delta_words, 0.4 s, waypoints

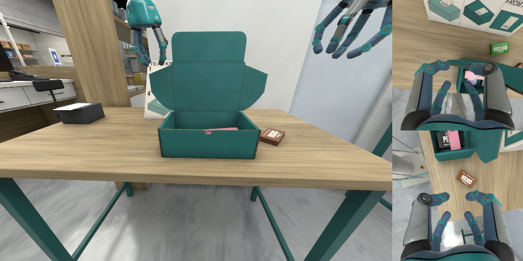R 301 -44 328, -21 97 13, 81 10 58, 44, tips 0 -29 123, 29 0 123, 0 28 123, -29 0 123. L -124 -33 438, 6 96 28, 61 -26 75, 44, tips 0 29 123, 28 0 123, 0 -28 123, -29 0 123. Base. Head -4 24. Camera 213, 0 41 91, 100 0 0

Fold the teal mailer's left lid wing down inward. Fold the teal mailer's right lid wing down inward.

R left 6 up 8 away 29 tipnear 2 cw 27 tipleft 1 open 1t500501500i500500500m500501500r500500500 L right 0 open 1t500500500i500500500m500499500r501500500 B500500500
